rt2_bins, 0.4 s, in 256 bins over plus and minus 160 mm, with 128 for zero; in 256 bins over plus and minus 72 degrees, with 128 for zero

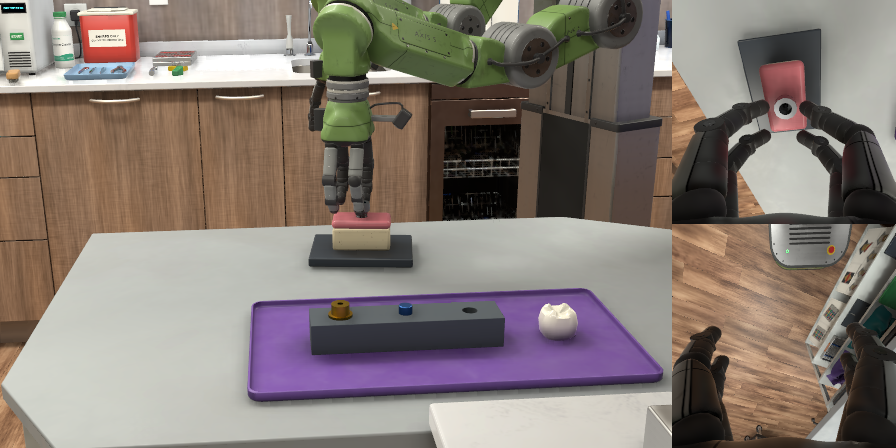R 357 -152 107, 0 0 -100, 0 100 0, 126, tips 18 -74 147, 18 74 147, -18 74 147, -18 -74 147. L 523 203 86, -1 0 -100, 64 77 0, 30, tips 19 23 147, 18 -23 147, -18 -22 147, -18 23 146. Base. Camera 1099 1287 449, -43 -85 -31, -89 46 -1

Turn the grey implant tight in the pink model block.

0 128 128 128 128 128 128 0 128 128 128 128 128 128 128 128 128 128 128 128 130 140 128 128 128 218 193 128 128 128 128 128 128 128 128 128 128 128 128 128 128 128
